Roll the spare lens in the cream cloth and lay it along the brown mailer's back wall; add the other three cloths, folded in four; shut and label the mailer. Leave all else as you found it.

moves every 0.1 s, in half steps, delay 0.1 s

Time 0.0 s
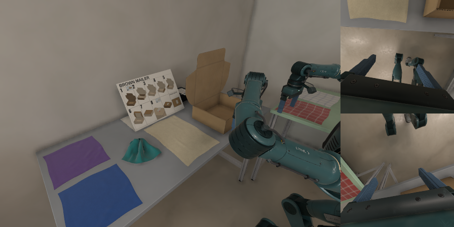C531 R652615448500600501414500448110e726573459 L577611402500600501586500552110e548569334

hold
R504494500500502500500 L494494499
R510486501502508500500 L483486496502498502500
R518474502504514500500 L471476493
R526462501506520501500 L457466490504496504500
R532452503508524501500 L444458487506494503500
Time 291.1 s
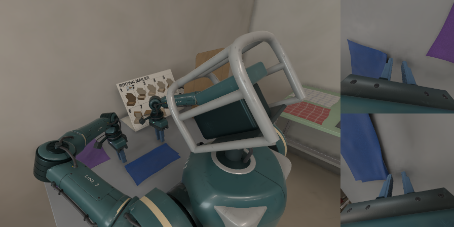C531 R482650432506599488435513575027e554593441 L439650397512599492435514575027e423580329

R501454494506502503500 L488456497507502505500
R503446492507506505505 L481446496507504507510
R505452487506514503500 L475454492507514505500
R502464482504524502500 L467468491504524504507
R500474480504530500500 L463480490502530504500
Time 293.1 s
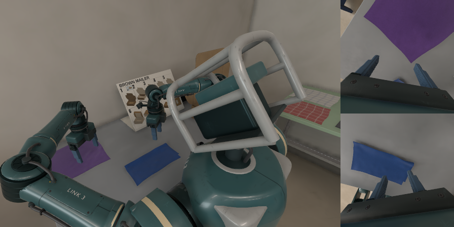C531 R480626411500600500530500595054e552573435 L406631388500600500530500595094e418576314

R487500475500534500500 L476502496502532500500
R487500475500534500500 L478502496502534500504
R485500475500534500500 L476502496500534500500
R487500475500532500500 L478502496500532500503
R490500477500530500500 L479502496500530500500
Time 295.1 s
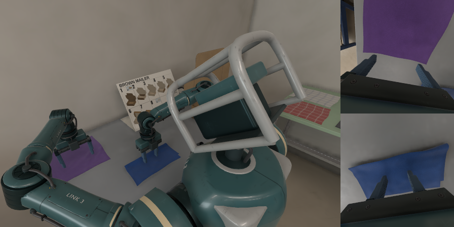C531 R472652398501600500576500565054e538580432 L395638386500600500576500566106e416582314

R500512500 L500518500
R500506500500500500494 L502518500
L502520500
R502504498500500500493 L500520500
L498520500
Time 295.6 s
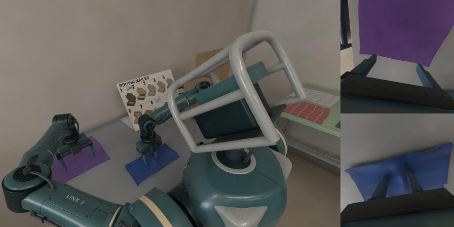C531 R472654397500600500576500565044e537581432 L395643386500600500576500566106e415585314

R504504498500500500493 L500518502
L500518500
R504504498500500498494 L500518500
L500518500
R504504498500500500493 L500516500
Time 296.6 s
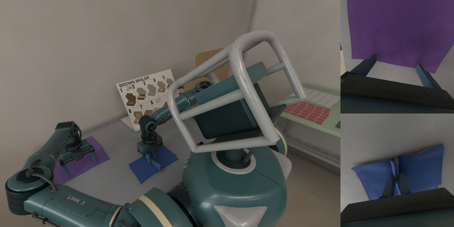C531 R473654396499600500576500565012e538581432 L395652386500600500576500566106e415588314

R504504496500500498494 L500512500
R504504498500500500494 L500508500
R502506496 L500506500
R502508498 L498506500
R502504498
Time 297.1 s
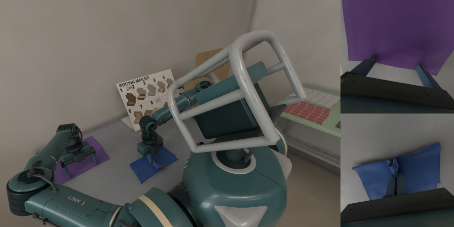C531 R474654396500600500576500565004e538580432 L395654386500600500576500565106e415589314

R502504498 L500504500
hold
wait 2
R502494498 L505504493
R502482498 L511504487
R500462500 L514504480
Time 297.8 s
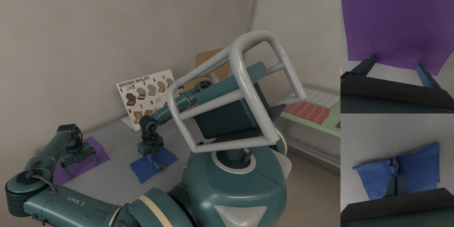C531 R474653395500600500576500565004e538580432 L396654386499600500576500565106e415589314

R500448502 L516504478
R502440504 L518504478
R505436506 L520504476
R509432509 L521504474
R513434511 L521504472
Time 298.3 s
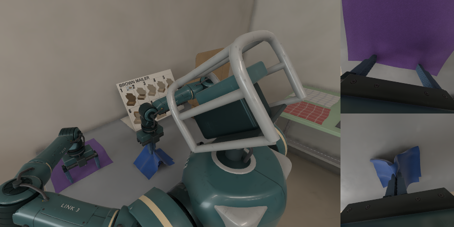C531 R475637396500600500576500565004e541574431 L401654380499600500576500565106e413588307

R516436515 L521502472
R518438520 L523502472
R524442524 L525504469
R531450527 L527502469
R535460531 L527502467
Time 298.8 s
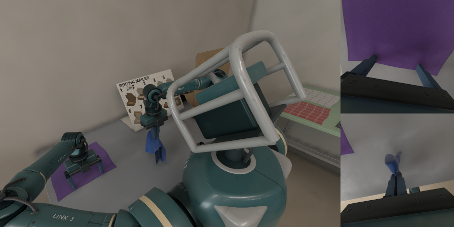C531 R481620402500600500576500565004e549567432 L407654372499600501576500565106e412587299

R540470536 L527504467e499494472
R546476542 L527502467
R551484543 L527502467498500498500
R551486543 L527502467
R551486543498502498500e557502506 L529502467
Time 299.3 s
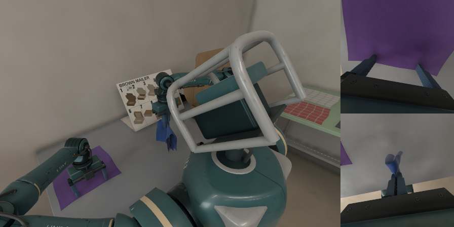C531 R493613413500600500576500565004e563566435 L415654364500600500576500565106e411586291

R551486543 L529502467
R551486545 L527502467
R553486547 L527502465
R553486545 L527502467
R553486543 L525502469
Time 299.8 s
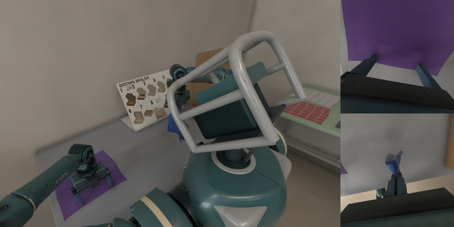C531 R508609425500600499576500565004e579569437 L422654355500600500576500565106e412587282

R551486545 L525502469
R551486545 L525502469
R551486545502502500500 L523502472e504500476
R551486545 L523502472e504500478
R553486545 L523502474e504500478
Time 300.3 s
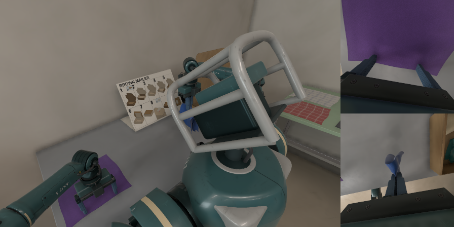C531 R522605438500600500577500564004e593573437 L429654347500600500576500565106e413588275

R553486545 L521502474
R551486545 L520502476
R546486540 L516502478
R540490534500502500500 L516502480
R529492525e515498492 L516502482
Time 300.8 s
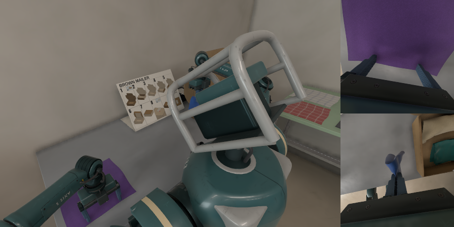C531 R535601450500600500577500564004e602577435 L435654340500600500576500565106e414589269

R520494518e509492493 L513502485
R511496509e506494495 L507502491
hold
hold
hold
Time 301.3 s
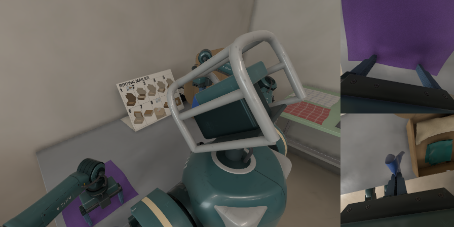C531 R539600454500600500577500563004e605576433 L437654338500600500576500565106e415590267

hold
hold
hold
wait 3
R500502500 L500500500
R504504504 L500494500
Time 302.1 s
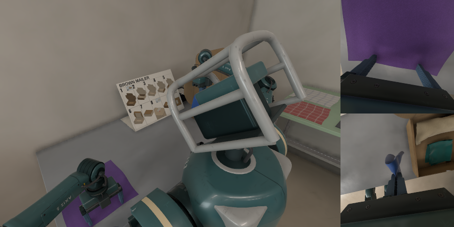C531 R539600453500600500577500563004e605576433 L437654338500600500576500565106e415590267

R511508505 L498488500
R519514508 L498480500
R525520512 L498476500500498500500
R530524515 L494476503500494500500
R532526517 L490482501500490500495
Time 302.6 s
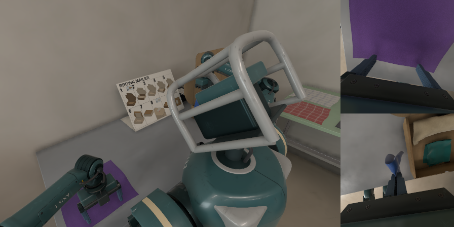C531 R544604456500600500577500563004e608579433 L437650338500600500575500566106e415589266

R534526519498500500500 L488486501500486500500
R534526519496500502500 L488490501500484500496
R534524521496500504500 L488492501500484500500
R534524521496500504500 L488492501500486500497
R534522519495500507500 L486492501500486500500
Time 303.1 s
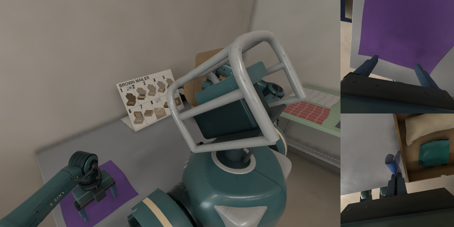C531 R553611462497600498577503563004e615585431 L434646338500600500565500576095e416588265

R532524521495500507500 L486492501500484500497
R530526521495500507500 L488492499500484500500
R528530519495500507500 L488492499500486500497
R526530519495500507500 L488492501500486500500
R526530521493500509500 L488492501500484500496
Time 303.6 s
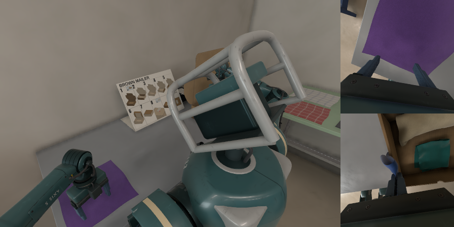C531 R561618467491599492577512563004e621590428 L430644338500600500554500584089e416588264

R526530521493502509500 L488492501500484500500
R526530519493500509500 L486492501500486500497
R524532520493500509500 L486492501500486502500e502490500
R524532520493500509500 L488492499500484502497
R524534518493500509500 L488492501500484500500
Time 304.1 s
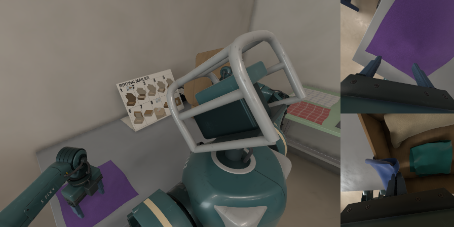C531 R568627473483597485575523562004e624594426 L426642338500600500540500591079e416588264

R522534516493500511500 L488492501498486498497
R522534518493500511500 L488492501498486500500
R522534518493500509500 L488492499500484500497
R522532518491500509500 L486490499500484500500
R522532518491502511500 L486492501500486500497
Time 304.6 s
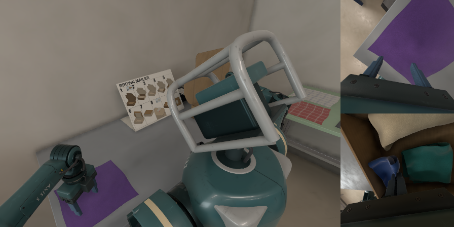C531 R574636478474594477573535559004e625596425 L423639338501600500526500597073e416587264

R524532522491502511500 L488492501500486500500
R526528521491500511500 L488494501500484500500
R524522520493500509500 L488496501500484500500
R522518518496500504500 L488498501500486500496
R518512514 L488498499500486500500
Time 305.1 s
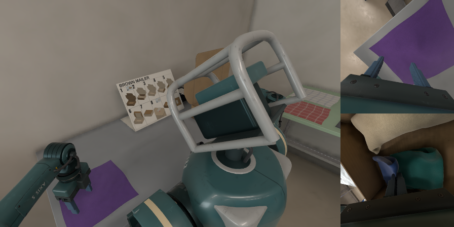C531 R581644484465589470569546556004e621596428 L420638339501600500512500599066e416587264

R513508509 L488500499500484500500
R507504505 L488500501500484500500
R502502502500500500500 L488500501500486500497
R500500500 L486500501500486500500
L488500501500486500500
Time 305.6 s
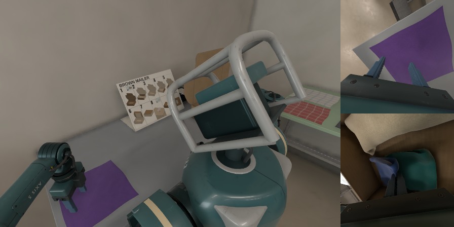C531 R583645486465588469569547556004e619596429 L416638339501600500498500600063e416587264

L488500501500484500500
L488500501500484500497
L488500501500486500500
L488500501500486500500
L488500501500484500500
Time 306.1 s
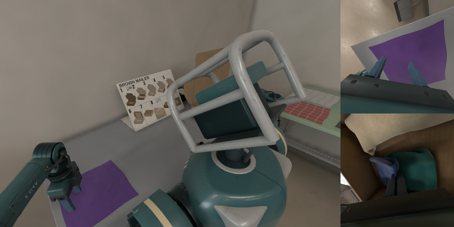C531 R583645486465588469569547556004e620596429 L413638339501600500483500599060e416587264

L488500501502484500497
L488500501502486500500
L488500499500486500500
L488500501500484498500
L488500501500484498497
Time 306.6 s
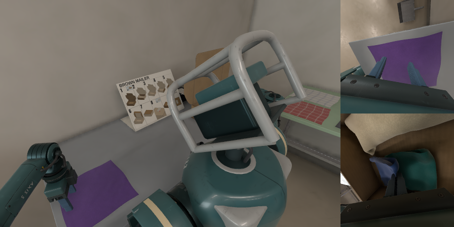C531 R583645486465588470569547556004e620596429 L409638339502600501469500595057e416587264

L488500501500486500500e500494504
L486500499500486500500e502490500
L488500501500486500500e500498500
L488500501500484500497e498502504
L488500501500484500500e500500500
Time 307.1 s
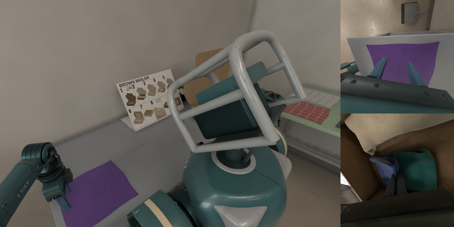C531 R583645486465588470569547556004e620597429 L406638339502600501455500589051e416587264

Re498494500 L488500501500486500500
L488500499500486500500
L488500499500484500496
L488500501500484500500
L488500503500486500500
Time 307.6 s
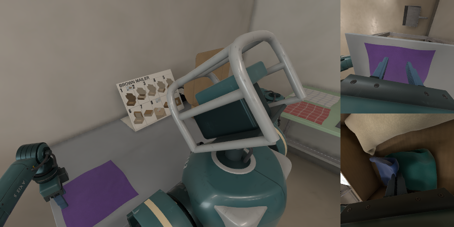C531 R583645486465588469569547556004e620596429 L402638339502600502442500582047e416586265

L488500501500488500500
L490500501500488500500
L494500501500490500500
L496500500
L498500500500498500500
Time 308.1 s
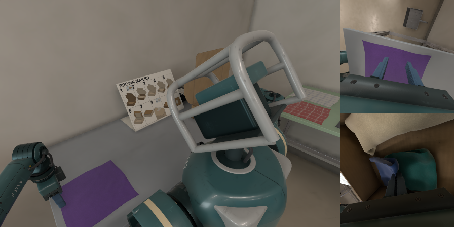C531 R583645486465588470569547556004e620596429 L400638339502600502434500575047e416586265

hold
hold
R502500504500500500505
R505500506502500498513
R505500506504500496500
R505498506505500493509
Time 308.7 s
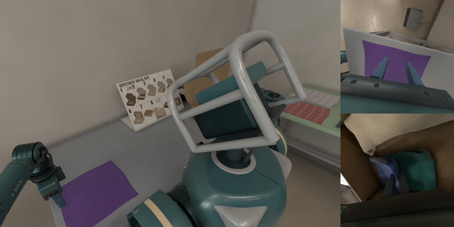C531 R584645487465589470569546556015e619596429 L400638340502600502433500575047e416586265

R505498506507500491500
R505500506509500489500
R507500505511500487500
R509500505511500487500
R511502509515500484500
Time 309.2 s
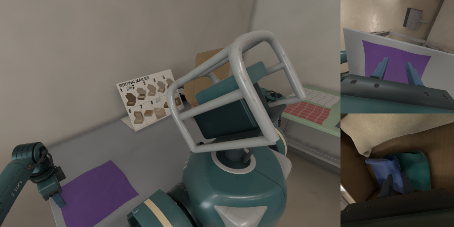C531 R585645488474594477573535559024e621595428 L400638340502600502433500575047e416586265

R515504513516498480503
R518502514516498480500
R520502516514500482500
R522502518513500485500
R522498518513500485500
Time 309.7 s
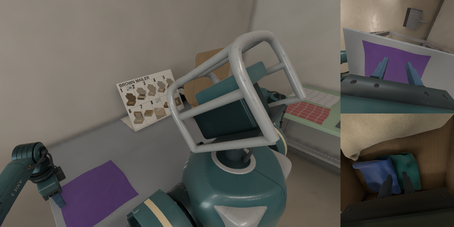C531 R589646492490599491577514563027e623596427 L400638339502600502433500575047e416586265

R520488516511500487500
R515480513509500491503
R507470507
R500460502500500498510
R492440499500500498500
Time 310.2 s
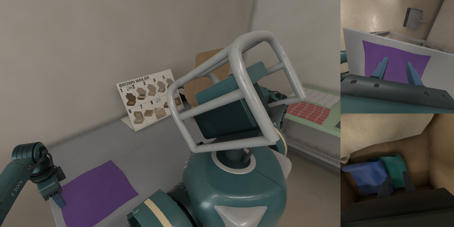C531 R594641495499600500577501563030e623595426 L400638340502600502433500575047e416586265

R483422494500500500506
R475416486500500500500
R466420479e487472507
R455436470
R446452465
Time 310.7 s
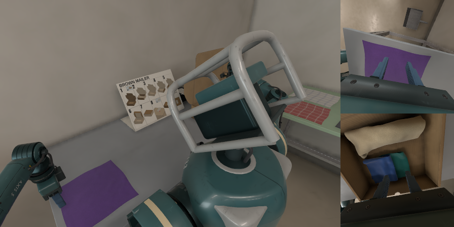C531 R588621493500600500577500563044e620590428 L400638340502600502433500575047e416586265

R453472469
R463486476498500500503
R481496488
hold
R500500500
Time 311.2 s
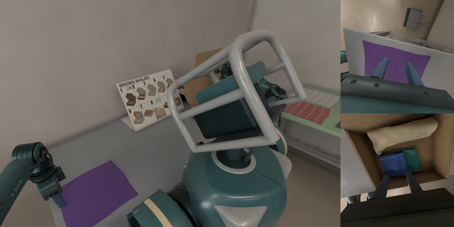C531 R578614485500600500577500563047e619588429 L400638339502600502433500575047e416586265

hold
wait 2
R487500489500496500500
R474498479500492500500
R458498466500488500500
R443498453500484500500
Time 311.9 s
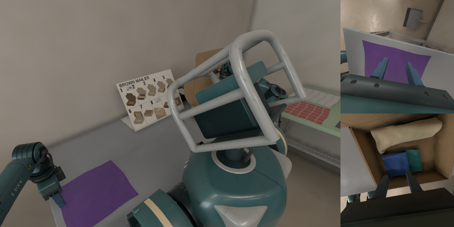C531 R575614483500600500575500566047e619588429 L400638340502600502433500575047e416586265

R430498443500482500500
R423496435500478502500
R421498434500476502500e483482508
R419500436498474500500
R419502436498472500500 L498500500
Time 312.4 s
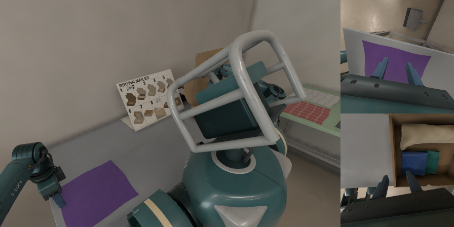C531 R556613467500600501562499579047e616586430 L400638339502600502433500575047e416586265

R419506436498470502500
R419508436498468502500
R419510436500468500500e453474517
R417512438500468500500e447474517
R417512436498466502500e441474516
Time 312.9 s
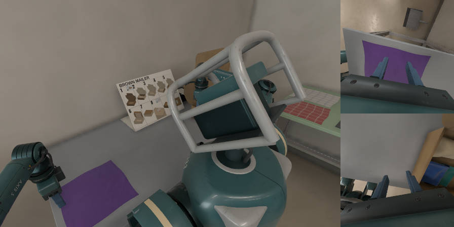C531 R534615448501600500536499593047e605580435 L400638340502600502433500575047e416586265

R417512436498464502500
R417512436500466502500
R419512438500466502500
R419514438500466500500
R419512438500466500500
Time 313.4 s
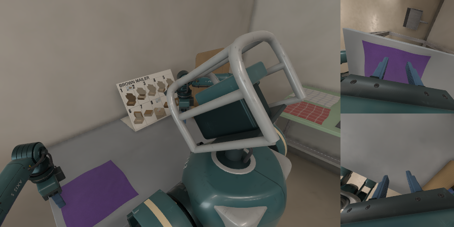C531 R512619430500600500504500600047e586574438 L400638340502600502433500575047e416586265

R417514438498466502500e413484497
R419514438498468502500
R419516438500470502500
R417518438500472502500
R420520440498474502500
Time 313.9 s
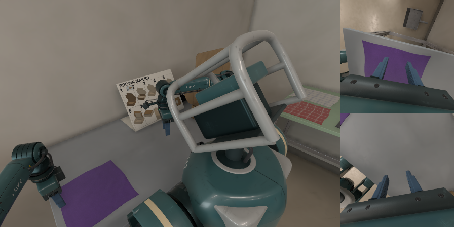C531 R489623412500600500472500596047e560571437 L400638340502600502433500575047e416586265

R419522438498476502500
R420526440500478502500
R419526438500480504500e418508460
R420526440498480504500e421508454
R420526440498480502500e421518450
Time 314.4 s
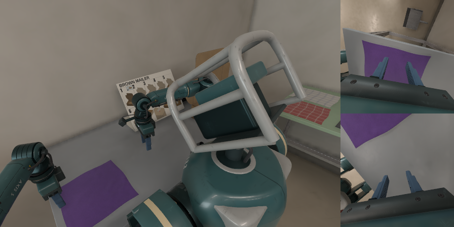C531 R467629394499600499451500587047e536573428 L400638340502600502433500575047e416586265

R422526442500480502500
R430522447500482504500
R439520454500484504500
R452514467498488502500
R468510477498492502500
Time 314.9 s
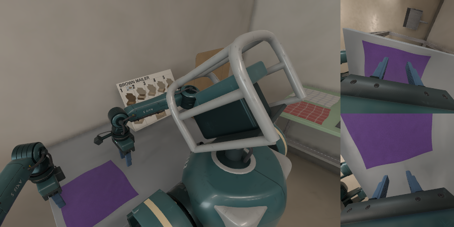C531 R447636378498600498436500577047e516579413 L400638340502600502433500575047e416586265

R485504489500496502500
hold
hold
hold
hold
R498528500 L502528498
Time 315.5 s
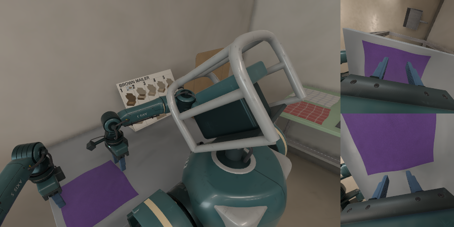C531 R443637375497600498433500574047e513581409 L400638340502600502433500575047e416586265

R496556498 L502556496
R496566496 L502566496
R498562496 L502560498
R500544498 L502542498
R500526498 L500526498
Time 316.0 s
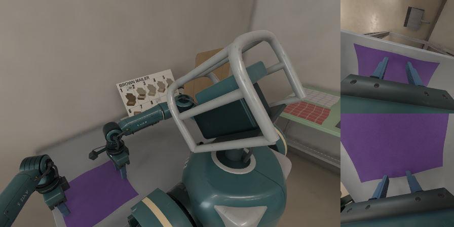C531 R442650374497600498433500575047e511587409 L400651339502600502433500575047e415590265

R500514500 L500512500
R500510500500500500493 L500508500500500498492
R502504502 L500504502
R502504502500500500490 L502504502500500500490
R502504504 L504504502500500500493
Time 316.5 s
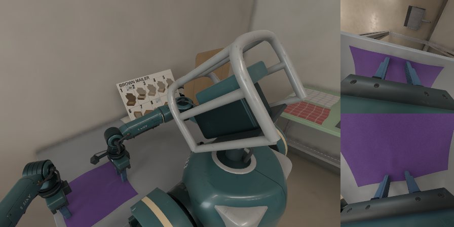C531 R442654374497600498433500574040e511589409 L400654339503600502434500575039e415591265

R502504504500500498495 L504504500500500500490
R502504504 L502504502
R502504502500500500493 L502504502500500498494
R504504504
R504504504500500500494 L502504502500500500493
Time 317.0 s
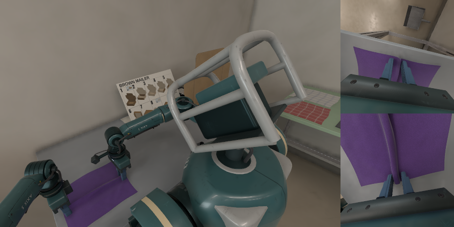C531 R443654375497600498433500574020e511589410 L401654339502600502433500575020e415591265

hold
R502504504500500498495 L502504502500500498495
L502504502
R504504504500500500495 L502504502500500500495
R504504504500500500495 L502504502
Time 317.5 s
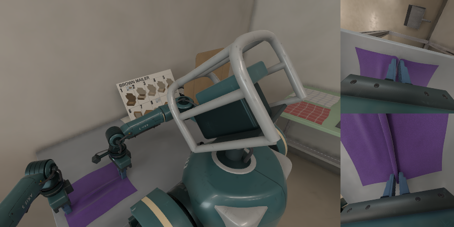C531 R443654375497600497433500574011e512589410 L401654340503600503433500575008e415591265

R504504504500500498495 L502504502
R504504504500502498495 L502504502
R503504506 L502504502
L502504502
hold
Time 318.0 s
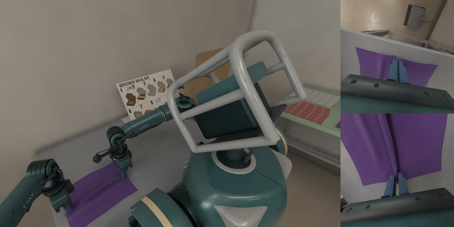C531 R444654376497600497433500575009e512589411 L402654340502600503433500575002e415591266

R502504502
hold
hold
L500502500
R502502502
L500500500
hold
R500502502
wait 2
R502482502 L502484500
R504464502 L504464500
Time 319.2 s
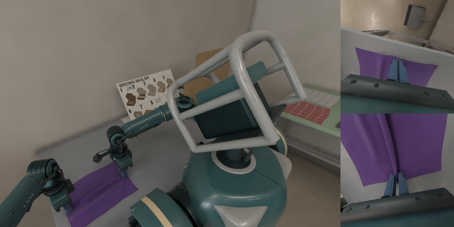C531 R444654376497600497434500575009e512589411 L402654340503600503433500575002e415591266

R506458499 L506456499e502484502
R506458497 L504458500e502484502
R504456500 L504458500e502486502
R504460500 L504460500
R502476500 L502476500
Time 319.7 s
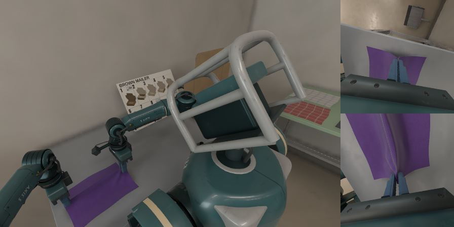C531 R446643376497600497434500575009e514583412 L403643340503600503433500575002e416588265

hold
hold
L500500500
hold
hold
R508492501 L506492503
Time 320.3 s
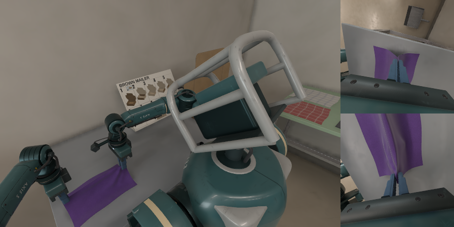C531 R446640376498600497434500575009e514582412 L403640340503600503433500575002e416587265

R517480504 L515480505
R525468506 L525468506
R531460507 L531460507498500500500
R539450508 L537452508
R545446510 L543446510
